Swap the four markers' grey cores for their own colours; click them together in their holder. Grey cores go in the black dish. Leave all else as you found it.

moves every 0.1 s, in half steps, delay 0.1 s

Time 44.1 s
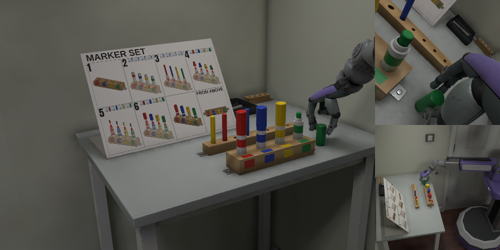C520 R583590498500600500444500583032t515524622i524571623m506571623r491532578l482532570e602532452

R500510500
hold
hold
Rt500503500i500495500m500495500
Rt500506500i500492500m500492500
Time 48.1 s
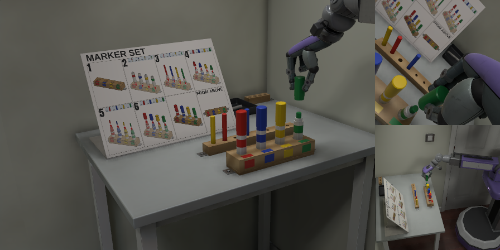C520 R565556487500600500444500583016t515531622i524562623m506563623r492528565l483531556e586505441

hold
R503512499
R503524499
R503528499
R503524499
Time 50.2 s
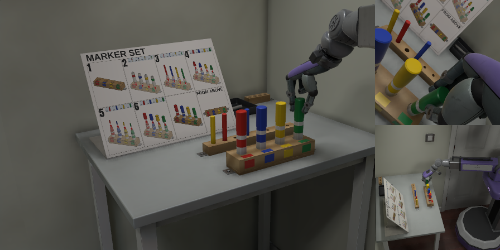C520 R565570487500600500444500583016t514530621i523561623m505561623r492528565l483531556e587517441

R503526499
R503528499
hold
R500514500
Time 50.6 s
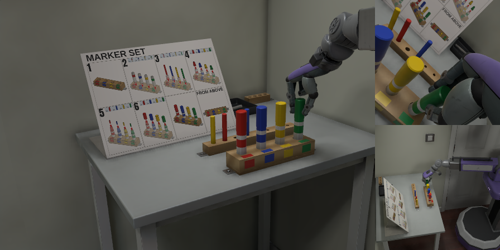C520 R565571487499600501444499583015t514530621i523561623m505561622r492528565l483531556e587518441

R502504501
R502496501
R503488499
R501482498
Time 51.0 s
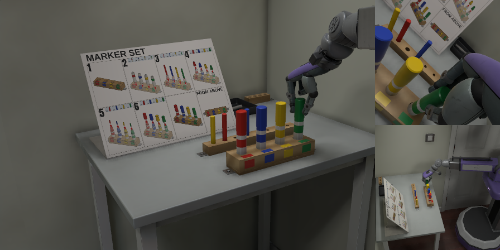C520 R565571487500600500444500583016t514530621i523561622m505561622r492528565l483531556e587518441

R501480498t505529487i498486496m501486493
R500486500
hold
Rm499487494
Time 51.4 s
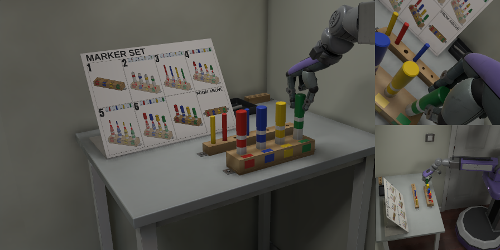C520 R565568487500600500444500583016t515530622i524561622m506561622r492528565l483531556e587515441

R501498498t503528488i498487496
hold
hold
Rt504527488i497488496
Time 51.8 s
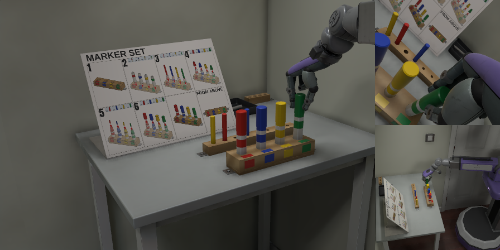C520 R565568487500600500444500583016t515530622i524560622m505561622r492528565l483531556e587515441

R503508499m500488494
R503518499i497487496m500487494
R501518498t504532484i497482494m500484492
R501512498t502526489i498486496m500488494
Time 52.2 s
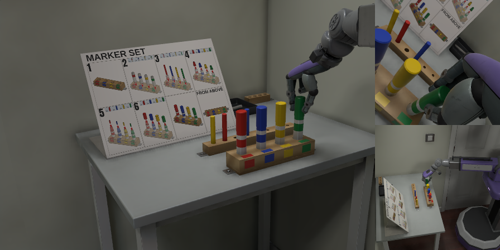C520 R565570487500600500444500583016t516530621i523562623m505561622r492528565l483531556e587516441

R501506498t500509497i500495499m500496498r500500499
Rt500499500i501500500m500501500r500500499l499500500
Ri500501500r499500500l499500500
Rt500499500m500501500r499500500l501500500
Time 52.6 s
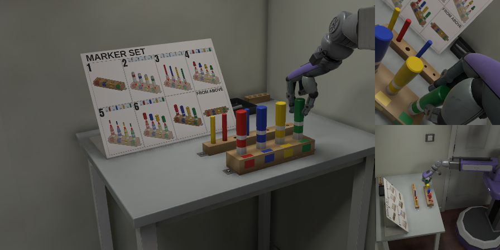C520 R565571487500600500444500583019t516529621i524563623m505562622r492528565l483531556e587518441

R500502500t500499500i499501500m500501500r501500500l501500500
Rt500497500i499503500m500503500r501500500
Rt500494500i500507500m501508500r500500503l500500502
Rt499493500i500509500m501509500l500500509
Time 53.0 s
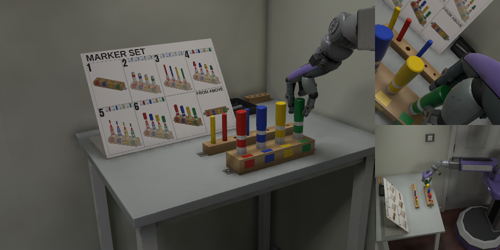C520 R565571487500600500444500583024t516526621i523566623m505565623r492528565l483531556e587518441

Rr499502509l500500507
Rt500498500i500503500m501503500l499501509
Rr500501504
R501496498r500501503l500501505
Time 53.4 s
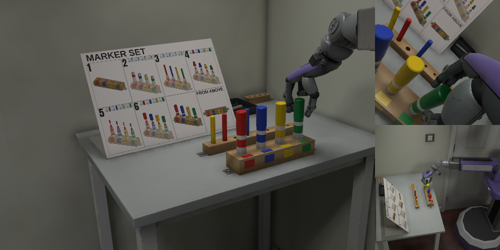C520 R565571487500600500444500583037t515521621i523574623m506573623r492530574l482531565e587518441

R501488498r500501503l500501503
R501480498500502500500
R500470500500512500500l500501502
R500464500500524500500
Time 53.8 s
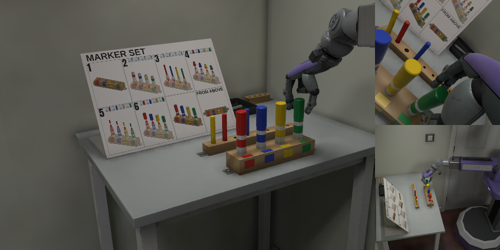C520 R565569487500600500445500584037t515521621i523574623m506573623r492531577l482532569e587516441

R500460500500534500500
R501460498500538500500
R499460497500540500500
R495464497501540498500
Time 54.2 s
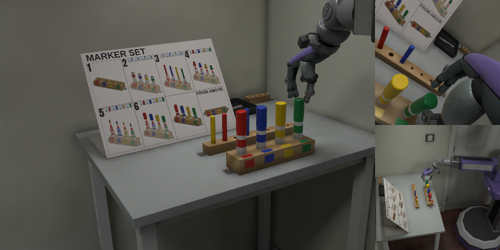C520 R565561487500600500467500594037t515521621i523574623m506573623r492531578l482532570e583510438

R484472492501540498500
R475484487500540500500
R470494484500540500500
R466500482500540500500
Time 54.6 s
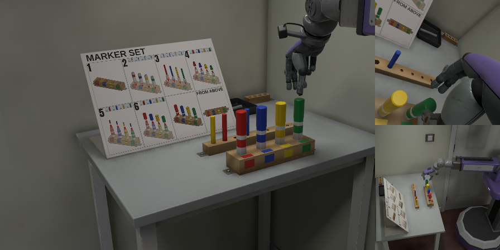C520 R561556485500600500495500600037t515521621i523574623m506573623r492531578l482532570e574506434

R466502482500542500500
R466502482502540501500
R471502487500534500500
R479502489500526500500
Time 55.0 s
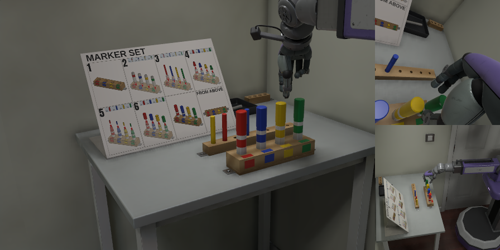C520 R554557482500600501523499597037t515521621i523574623m506573623r492531578l482532570e562506430

R488502493500516500500
hold
hold
R503498499
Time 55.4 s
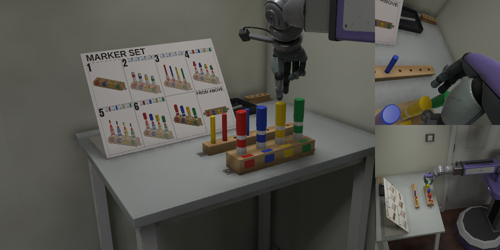C520 R552557481500600500532500595037t515521621i523574623m506573623r492531578l482532570e556506430

hold
R503508499t500503500i500497500m500498500
R503528499t500504500
R502550501t501516497i500492499m500492498r500499497l501500498
R502566501t500501500i501500500m500499500r499500500l500500501
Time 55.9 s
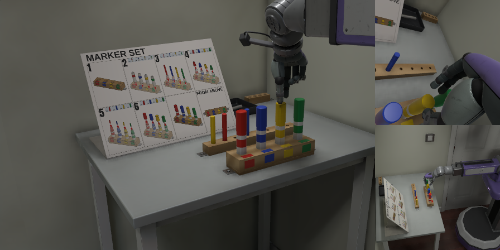C520 R552561481500600500532500595032t515524621i523571623m506571622r492531578l482532570e557508430

R503568499t499497501r500500501
R501560498i500503500
R501542498
R500526500
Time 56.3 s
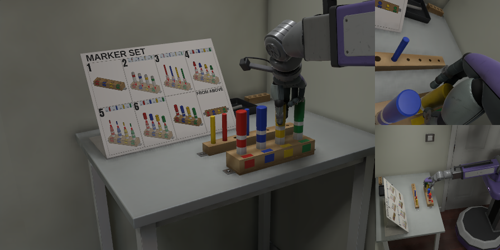C520 R552574481500600500532500595031t515525622i524571623m506570622r492531578l481532570e556519430

R503512499
hold
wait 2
Rt500504500i500499500m500497500
Rt500507500i500495500m500494500
